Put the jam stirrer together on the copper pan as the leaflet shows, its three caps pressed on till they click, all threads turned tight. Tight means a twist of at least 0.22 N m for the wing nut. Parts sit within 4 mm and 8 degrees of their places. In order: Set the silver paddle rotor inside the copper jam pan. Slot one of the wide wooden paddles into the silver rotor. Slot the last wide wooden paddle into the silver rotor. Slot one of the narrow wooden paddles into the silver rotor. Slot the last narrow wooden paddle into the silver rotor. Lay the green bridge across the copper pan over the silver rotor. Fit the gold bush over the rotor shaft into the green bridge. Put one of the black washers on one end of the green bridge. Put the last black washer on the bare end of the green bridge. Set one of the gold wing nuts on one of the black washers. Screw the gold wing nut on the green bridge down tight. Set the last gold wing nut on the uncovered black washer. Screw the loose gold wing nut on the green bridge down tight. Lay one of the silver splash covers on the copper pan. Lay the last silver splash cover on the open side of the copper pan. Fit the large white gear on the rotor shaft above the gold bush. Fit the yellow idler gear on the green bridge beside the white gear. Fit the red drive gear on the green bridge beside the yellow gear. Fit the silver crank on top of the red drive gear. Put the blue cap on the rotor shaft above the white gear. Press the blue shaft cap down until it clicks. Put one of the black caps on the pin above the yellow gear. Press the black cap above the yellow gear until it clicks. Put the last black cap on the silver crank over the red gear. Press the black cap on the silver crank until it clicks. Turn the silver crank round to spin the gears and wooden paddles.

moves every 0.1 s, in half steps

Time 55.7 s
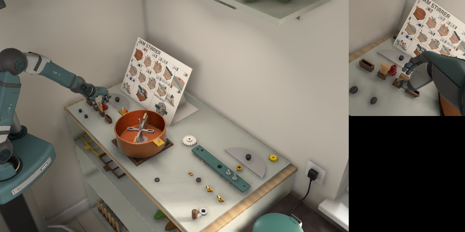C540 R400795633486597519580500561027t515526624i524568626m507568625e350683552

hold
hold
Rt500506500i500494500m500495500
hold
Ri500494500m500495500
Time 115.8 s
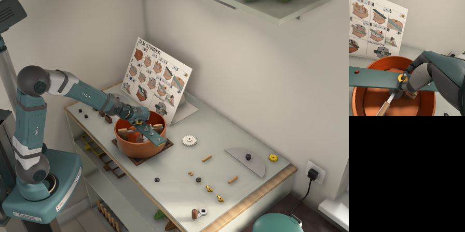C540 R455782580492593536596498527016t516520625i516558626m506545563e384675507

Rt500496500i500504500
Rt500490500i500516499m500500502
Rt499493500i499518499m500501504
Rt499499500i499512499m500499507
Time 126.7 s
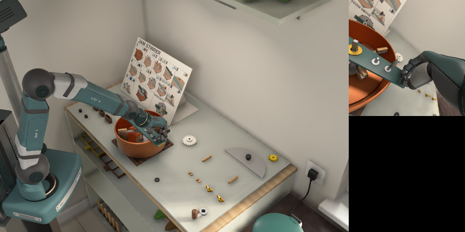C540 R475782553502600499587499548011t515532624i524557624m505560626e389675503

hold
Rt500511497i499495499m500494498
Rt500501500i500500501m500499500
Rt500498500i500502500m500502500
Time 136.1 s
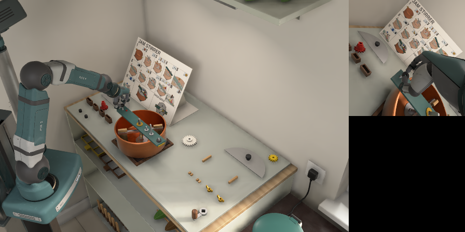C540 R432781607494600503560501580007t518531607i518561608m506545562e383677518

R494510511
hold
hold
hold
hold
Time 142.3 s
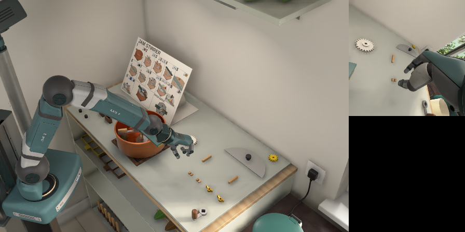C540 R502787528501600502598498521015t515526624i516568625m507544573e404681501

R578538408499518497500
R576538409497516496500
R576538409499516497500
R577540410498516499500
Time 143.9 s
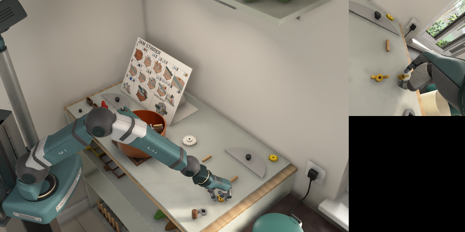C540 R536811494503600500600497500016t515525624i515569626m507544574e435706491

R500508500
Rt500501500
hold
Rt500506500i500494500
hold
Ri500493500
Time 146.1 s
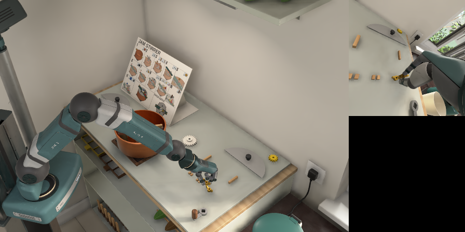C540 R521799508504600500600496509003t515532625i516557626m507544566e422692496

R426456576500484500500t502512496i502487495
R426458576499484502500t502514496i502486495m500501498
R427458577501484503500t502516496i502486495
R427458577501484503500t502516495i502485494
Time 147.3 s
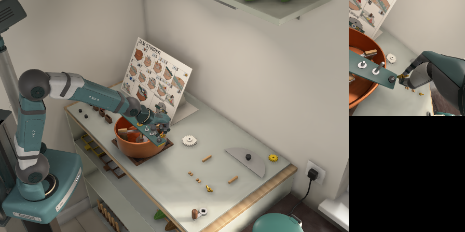C540 R479774550504600501590496544003t515532625i516555626m507545563e387674501

Rt502514496i502487495
Rt501510498i501491497
R499498502t501508498i501493498m500500501
hold
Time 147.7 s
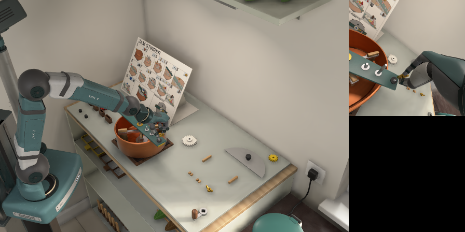C540 R478774551503600502590496544004t515531625i516556626m507545563e387674501

R497504501t501509498m500500502
R489510503502500501500i501491497
R484514505504502502500
R489516503
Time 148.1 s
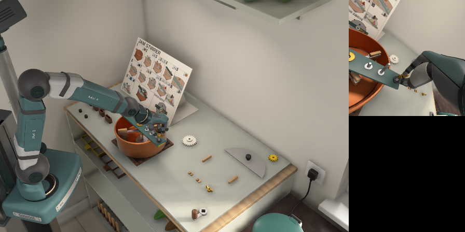C540 R476776552503600503590496544004t515531625i516556626m507545565e387674501

R497516501
R500518500
R500514500
R500510500
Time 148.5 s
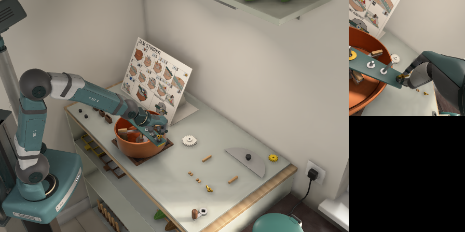C540 R476779552503600503590496543004t515531625i516556626m507545565e388675502

Rt501511497i501490497
Rt502512496i502489496m500500499
Rt502514496i502488496
Rt502516496i503486495m500500498
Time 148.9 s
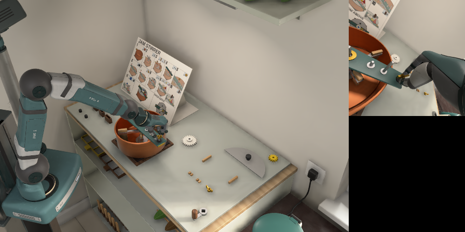C540 R476779552503600504590496543003t515531625i516555626m507545564e388675502

R500504500t502516495
hold
R498504499i501485494
hold
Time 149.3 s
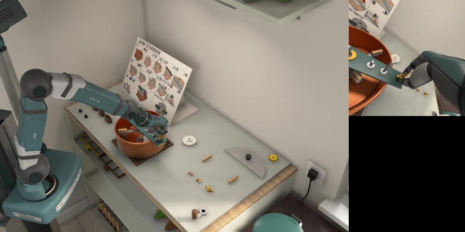C540 R476779552502600503590496543002t514533624i517556626m507545563e388675502

R499500497
Rt502510498i502488496
R502500501t502506498i502492497
Ri501492497m500500501
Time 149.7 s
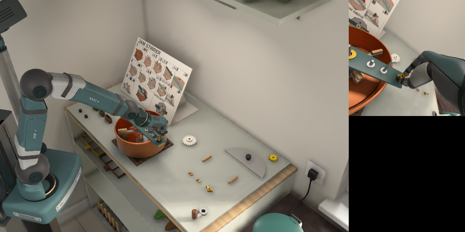C540 R476779552502600503590496543003t515532625i516556626m507545563e388675502

R500502500t501508498i501491497m500500502
R498502499i501492497
hold
hold
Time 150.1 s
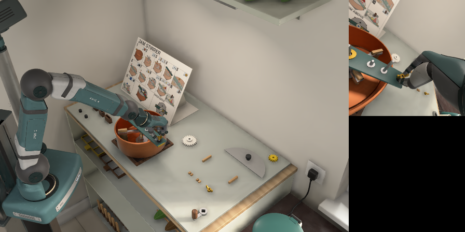C540 R476780552502600503590496543004t515532625i516556626m507545565e388675502

hold
hold
Rt501504499i501496499
Rt500499500i500499500
Rt500498500i500502500
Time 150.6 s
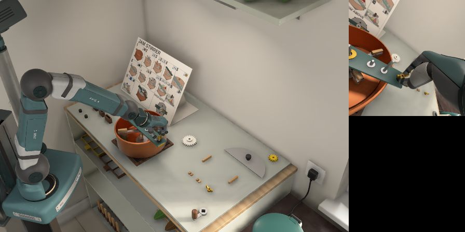C540 R476780552502600503590496543004t515531625i516557626m507545565e388675502

Rt500496500i499504500
Rt500490500i499512499m500500502
Rt500480499i499526498m500498504
R500500500i500523499m500499503
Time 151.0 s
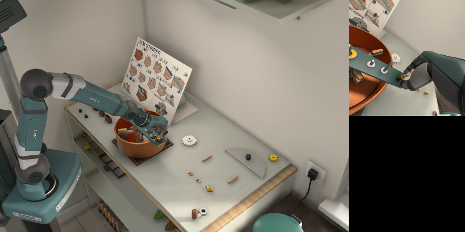C540 R476780552502600503590496543019t515522625i515568625m507544566e388675502

Rt500489500i500515500m500498505
Rt500496500m499500506
hold
hold
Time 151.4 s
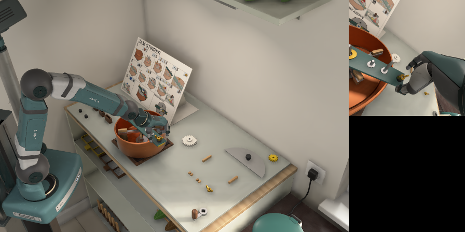C540 R476780552502600503590496544038t515511624i515583625m506543573e388675502

hold
R490500497498498499500
R474502493495494502500
R470502484
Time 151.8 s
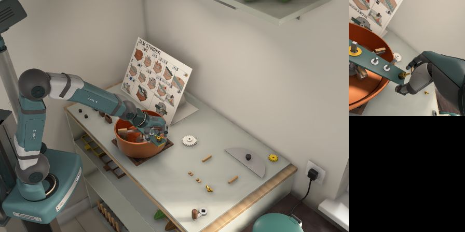C540 R473780551502600501589498546038t515510624i515583625m506543574e387674502

R481502476496500503500
R491500470499504502500
R488500471500506500500
R479500475
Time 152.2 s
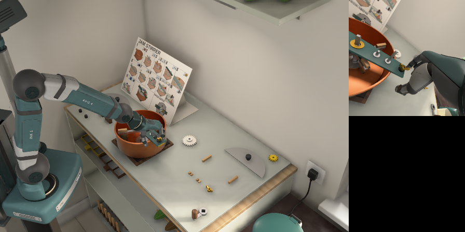C540 R471780546501600501590498544039t515510624i516585625m506543574e383673499

R473500483500500500500i499497500
R470500493499498502500i499495500
R469500506499496502500i500493500
R475500516500494500500i501492500
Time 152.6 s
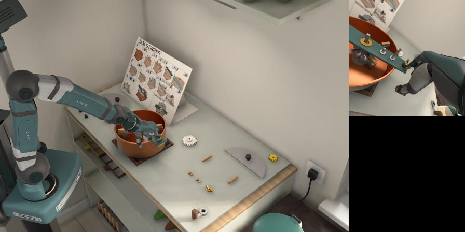C540 R465780545501600501589498545039t515510624i513586625m506543574e379672497

R483500527500492500500i502492500
R494500533500492500500
R506500535500492500500i502497500
R517500527i502500500
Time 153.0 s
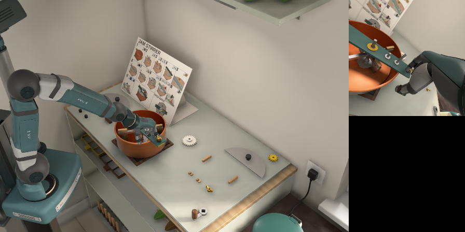C540 R464780550502600501587498549034t515511624i515577625m506543574e380673499

R525502520i501503501
R529502509500502500500i501505501
R530500498500504500500i500507501
R525500486500506500500i500507500
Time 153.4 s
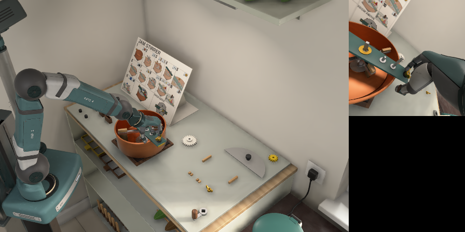C540 R470780552501600501588498548035t515511624i517579626m506543574e384674501

R518500475500508500500i499507500
R507500470500508500500
R497500467500506500500i498505499
R485500469
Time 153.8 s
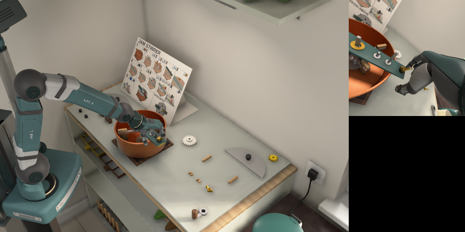C540 R471780547501600501590498544039t515511624i516587625m506543574e384673500

R476500476i498500499
R471500487i498497500
R469500499500498500500i499494500
R470500509500494500500i499492501
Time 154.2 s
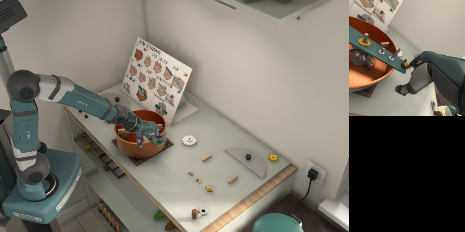C540 R466780545502600501589498545041t515510624i512590624m506543574e380672498

R478500520500492500500i501490501
R489500530499492502500i503490501
R497502539499492502500i503492500
R508502536i503495500
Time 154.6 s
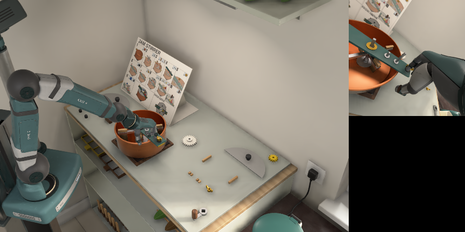C540 R464780550501600501587499549035t515510624i514578625m506543574e380672498

R519500528500496500500i503499500
R528500515500500500500i502503500
R532500503500502500500i501505501
R528502490500506500500i500507501
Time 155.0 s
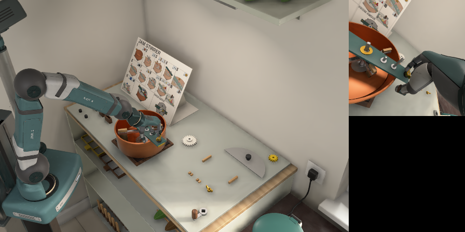C540 R469780552501600501588499548034t515511624i517577625m506543574e384674501

R522500480500506500500i499508501
R511500472500506500500i499507500
R502500467500506500500i498507499
R490500468500506500500
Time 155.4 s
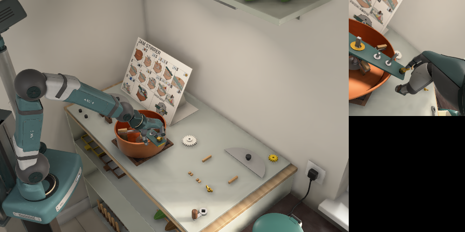C540 R471780547501600500590499545039t515511624i517586625m506543574e384674500

R478500473i498501499
R471500482i498498500
R468500492500498500500i498496500
R470500505500494500500i499493500
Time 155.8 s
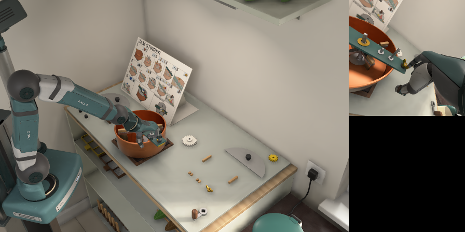C540 R466780545502600501590498544041t515510624i513591625m506543574e380672498

R475500516500492500500i500491501
R483500527500492500500i502490501
R492502536499492502500i503491501
R505502537499494502500i503494500
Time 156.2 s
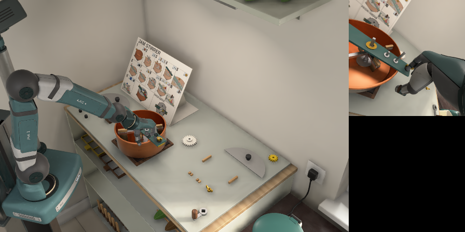C540 R464780549501600501588499548036t515510624i514580625m506543574e379672498

R515502531i503496500
R525500522i502501500
R529500509500502500500i501504501
R530500495500504500500i500506501
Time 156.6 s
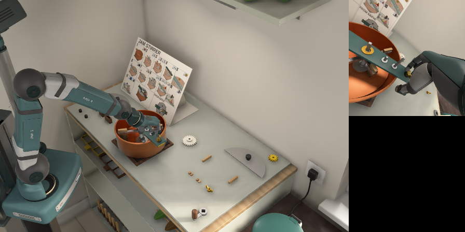C540 R469780552501600501588499548034t515511624i516576625m506543574e384673501

R526500485500506500500i500507500
R518502475500506500500i499507500
R505500469500506500500i499507500
R499500472500506500500i498506500
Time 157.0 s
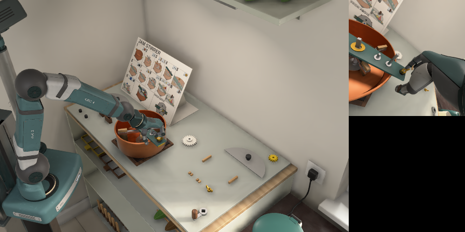C540 R471780549501600500589499545037t515511624i517583626m506543574e385674500

R499500481
Ri498500499
Ri498498499
hold
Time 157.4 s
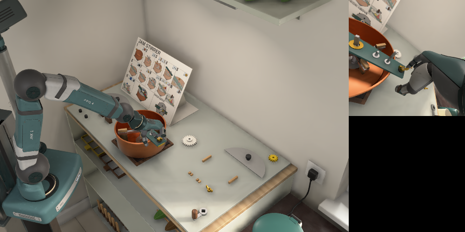C540 R471780547501600501590499544039t515510624i515587625m506543574e384673500

Ri499497500
R497500494i499496500
R487500486i499495500
R477498483
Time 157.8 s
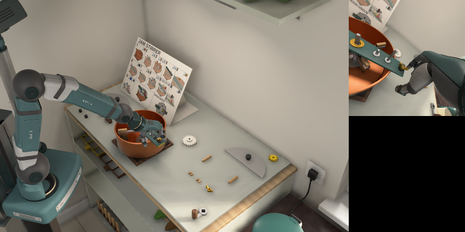C540 R470780545501600500590499544039t515510624i514586625m506543574e383673499

R470498489i500495500
R470500497500498500500i500494501
R473500508500494500500i501493501
R476500519500492500500
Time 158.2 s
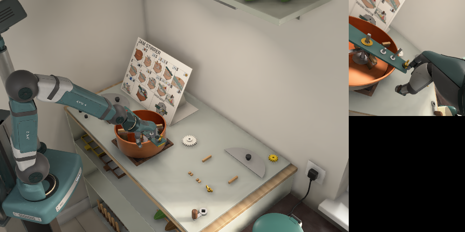C540 R464780545501600501589498546038t515510624i513583626m506543574e379672497

R486500526500492500500i502494500
R497500532500494500500i502496500
R510500532500494500500i502498500
R515500526i502501500
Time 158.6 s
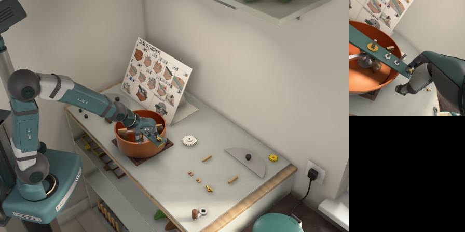C540 R465780551502600501587498549034t515511624i515577625m506543574e380673499

R517502518i501503500
R518502512i501505500
R520500506500502500500i500507500
R521500500i500508500
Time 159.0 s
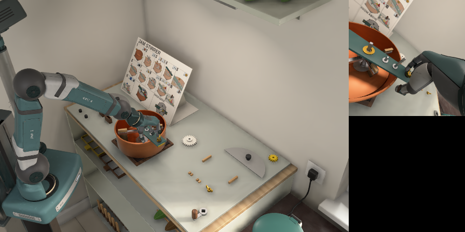C540 R468780553501600501587499549035t515511624i516578625m506543574e383673501

R519500494500504500500i500508500
R516500491500504500500i499507500
R514500487500504500500
R511500483500504500500
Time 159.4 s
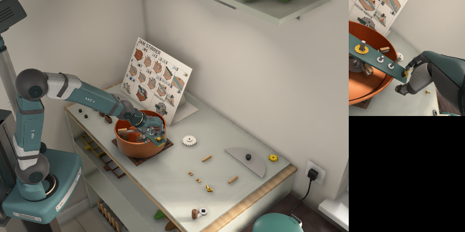C540 R471780551501600500588499547038t515511624i516584625m506543574e385674501

R508500481500506500500
R504500480i498502500
R500500479500504500500
R497500480
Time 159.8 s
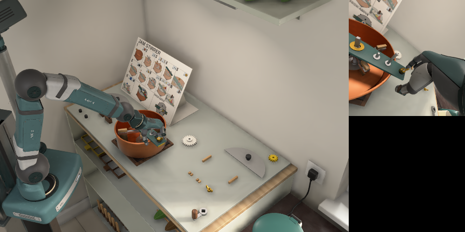C540 R471780548501600501590499545039t515510624i515587626m506543574e385674500

R498500487500502500500i498499500
Ri499497500
Ri499496500
R500500496i499495500
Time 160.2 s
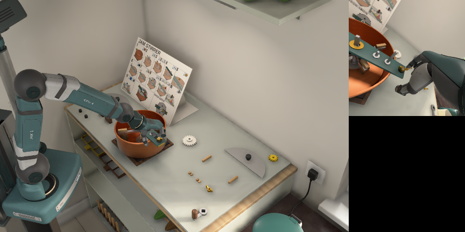C540 R471780547501600501590499544039t515510624i515587625m506543574e384673500

hold
Ri499495500
Ri499495499
R498500495i500494499
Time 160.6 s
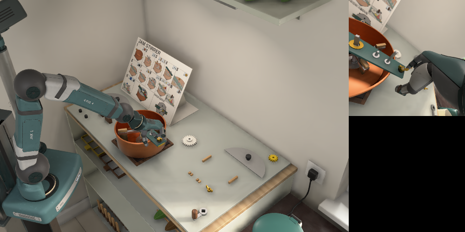C540 R471780547501600500590499544038t515510624i514585625m506543574e384673500

R494500490500502500500
R490498488i500495500
R489498487i500495500
R486500488i500494500
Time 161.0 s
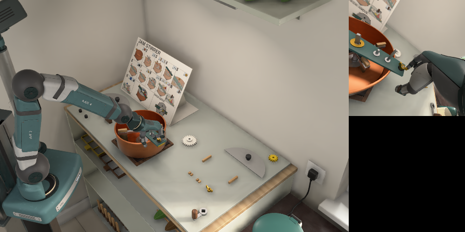C540 R470780545501600501590498544039t515510624i515586625m506543574e383673499

R485500490i500493500
R482498491i500491500
R481498492
R482500495i500488500
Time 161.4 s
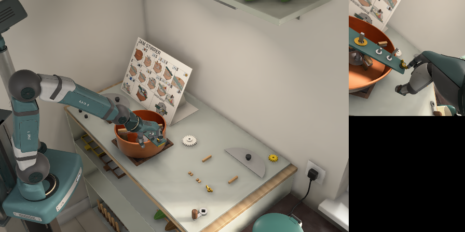C540 R468780544502600501590498543041t515510624i514590625m506543574e381673498

Ri501486500
Ri501484500
Ri502482500
Ri502481500
